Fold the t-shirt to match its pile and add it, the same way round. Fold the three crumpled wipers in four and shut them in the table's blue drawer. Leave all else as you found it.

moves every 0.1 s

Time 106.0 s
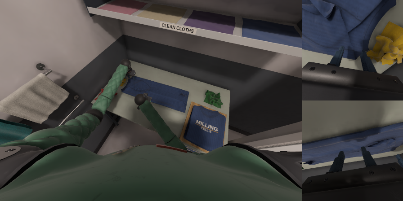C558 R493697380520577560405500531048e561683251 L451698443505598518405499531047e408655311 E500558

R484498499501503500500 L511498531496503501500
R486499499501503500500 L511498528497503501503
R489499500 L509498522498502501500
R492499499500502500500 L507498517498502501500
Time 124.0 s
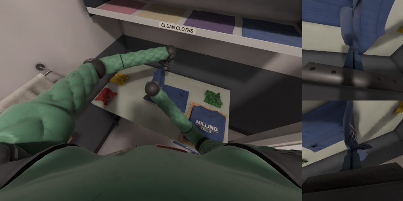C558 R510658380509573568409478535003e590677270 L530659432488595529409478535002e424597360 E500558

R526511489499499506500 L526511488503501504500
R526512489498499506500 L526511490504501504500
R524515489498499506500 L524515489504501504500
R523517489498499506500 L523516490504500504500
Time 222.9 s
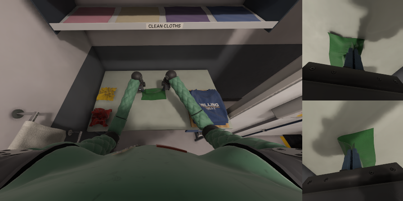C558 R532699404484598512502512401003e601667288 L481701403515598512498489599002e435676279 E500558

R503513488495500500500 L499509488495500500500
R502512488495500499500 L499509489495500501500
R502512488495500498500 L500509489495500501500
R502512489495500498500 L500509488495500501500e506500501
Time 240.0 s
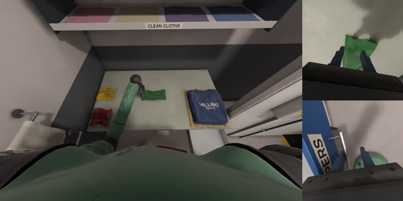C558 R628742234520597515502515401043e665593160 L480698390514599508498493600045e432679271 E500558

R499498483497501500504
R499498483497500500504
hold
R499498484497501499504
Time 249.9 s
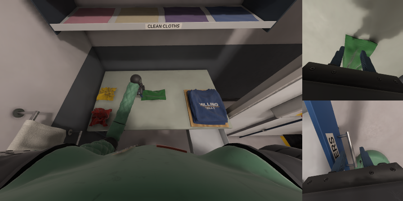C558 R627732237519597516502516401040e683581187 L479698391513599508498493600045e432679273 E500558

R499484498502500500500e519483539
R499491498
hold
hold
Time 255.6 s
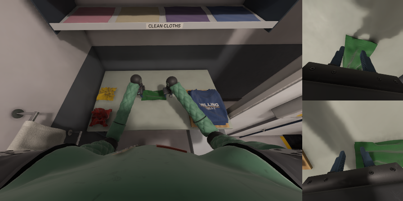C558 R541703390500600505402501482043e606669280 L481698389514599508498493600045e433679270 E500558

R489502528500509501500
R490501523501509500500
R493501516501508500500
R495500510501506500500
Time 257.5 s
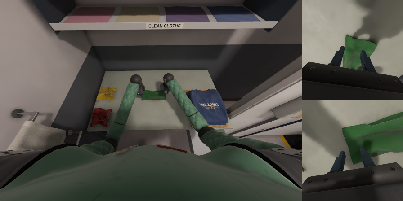C558 R536709401498600504400498498043e595670287 L481698389514599508498493600045e433679270 E500558

R498516500500500502500
R499514499499500502500
R499510499
R500507499
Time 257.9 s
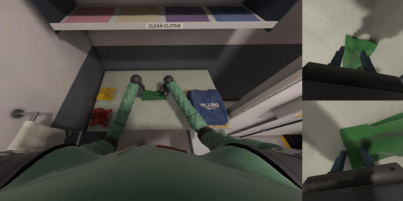C558 R536714401495600503400495498043e594670286 L481698389514599508498493600045e433679270 E500558

R499504499
R500502499
R500502499
R499502499500500500496
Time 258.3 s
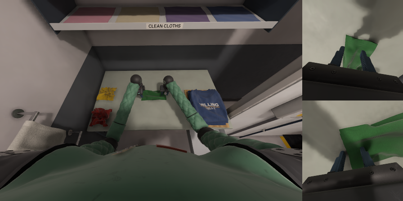C558 R536715402496600503400496498043e594671287 L481698389514599508498493600045e433679271 E500558

hold
R498502499500500501492
R497502499
R496502499501500501494
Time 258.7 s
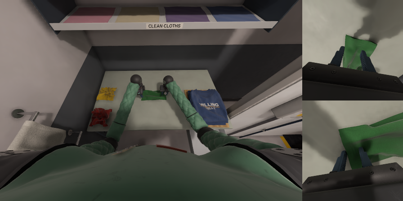C558 R535715402495600503400495498036e594671287 L481698389514599508498493600045e433679271 E500558

R495502499
R495502499500500502495
R494502499
R495502498500500502493
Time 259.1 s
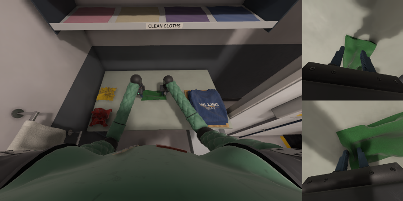C558 R534715402494600503400494498020e593671287 L481698390514599508498493600045e433679271 E500558

R494502498501500502500
R494502498501500503493
R493502498
R494502498500500502493
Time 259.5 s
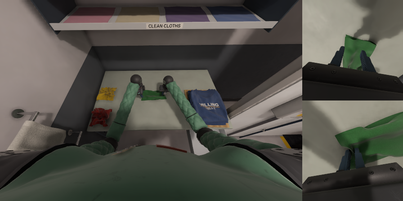C558 R533715402491600504400491498006e593671286 L481698389514599508498493600045e433679271 E500558

R492502498500500501493
R493502498
hold
hold
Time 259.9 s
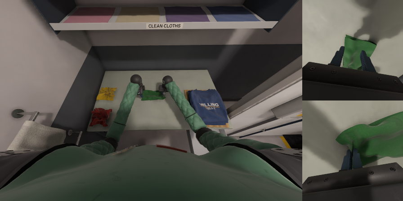C558 R531715402491599504400491498005e591671286 L481698389514599508498493600045e433679271 E500558

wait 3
R497498498
R497493498
R497484497500500499495
R497476497501500499500
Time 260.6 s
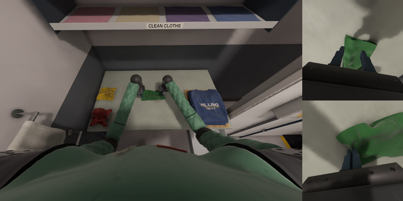C558 R531714401491599503400491498004e591671286 L481698389514599508498493600045e433679270 E500558

R497470497501500499500
R498469497501500499500
R498468497
R499468497501500499500
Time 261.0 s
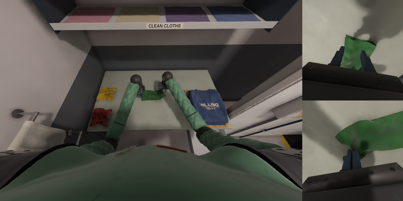C558 R530700400492600505400492498003e592670287 L481698389514599508498493600045e433679270 E500558

R500467496
R501467494501500498500
R502464492
R503461490501500498500
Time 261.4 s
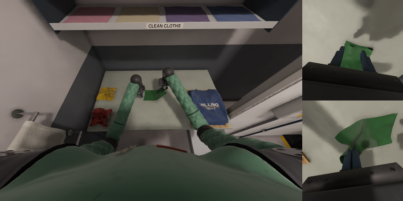C558 R530687398494600507400494498003e594669289 L481698389514599508498493600045e433679270 E500558

R504459489501500498500
R505458488501500498500
R505460489501500498500e516487516
R504462489501500498500e530480522
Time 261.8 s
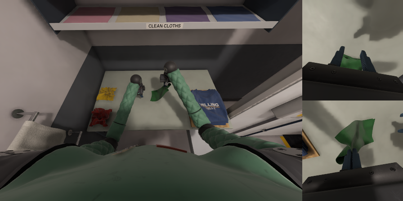C558 R532670394497600509400497498003e598667292 L481698389514599508498493600045e433679270 E500558

R504466490501500498500e532477523
R504472491e525481519
R503479493500500499500e519484515
R501486494501500499500e514488512
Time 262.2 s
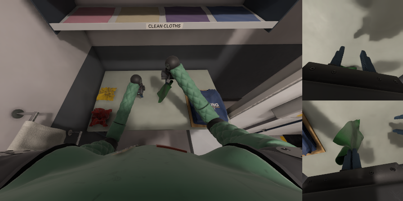C558 R534659390499599510400499498003e609659299 L480698389514599508498493600045e433679270 E500558

R500493496e507493508
Re501496505
hold
hold
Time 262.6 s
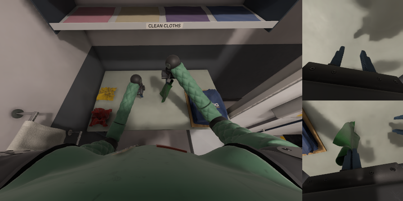C558 R534657390499599511400500498003e612657300 L480698389514599508498493600045e433679270 E500558

hold
R499498499
R498498499
hold
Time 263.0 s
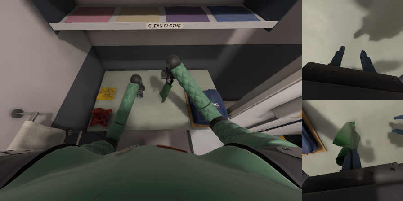C558 R534657390499599511400499498003e611657300 L481698389514599508498493600045e433679270 E500558

hold
hold
hold
hold
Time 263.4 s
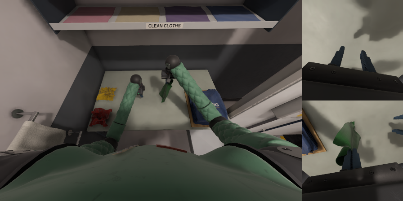C558 R534657390499599511400499498003e611657300 L481698389514599508498493600045e433679270 E500558

hold
hold
hold
hold
hold
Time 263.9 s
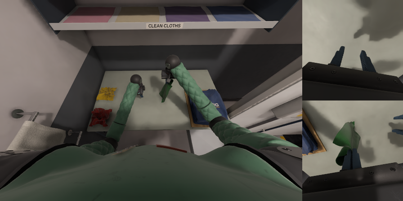C558 R534657390499599511400499498003e611657300 L481698389514599508498493600045e433679270 E500558

hold
hold
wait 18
R499492499499500499500e505490510
R500487498e513483516
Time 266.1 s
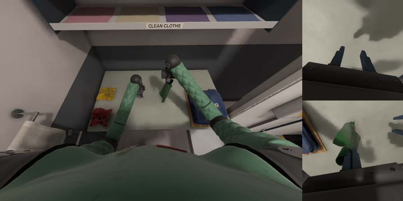C558 R534655390500599510400500498003e612657301 L481698389514599508498493600045e433679270 E500558

R501484498499500500500e516480518
R500487497e513484515
R500490498499500500500e507489511
Re501495506
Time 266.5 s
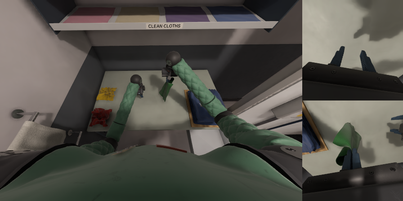C558 R534651389500600509400500498003e618650307 L480698389514599508498493600045e433679270 E500558

hold
R498498499
hold
hold
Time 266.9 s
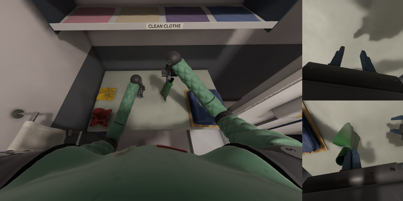C558 R534651389500600509400500498003e618650307 L480698389514599508498493600045e433679270 E500558

hold
hold
hold
hold
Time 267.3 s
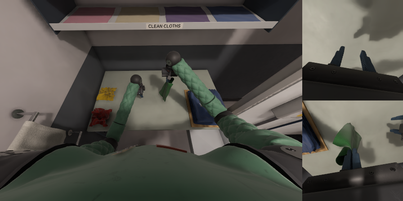C558 R534651389500600509400500498003e618650307 L480698389514599508498493600045e433679270 E500558

hold
B495500498
B483499491
B469498482
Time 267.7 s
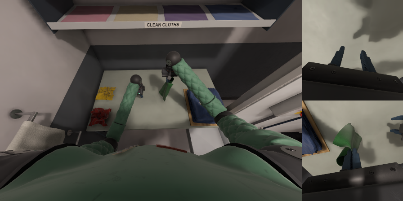C558 R535652388500600508400500498003e618650306 L481699387514599507498493600045e433679268 E500558

B456497475
B446497470
B444497468
B448497470
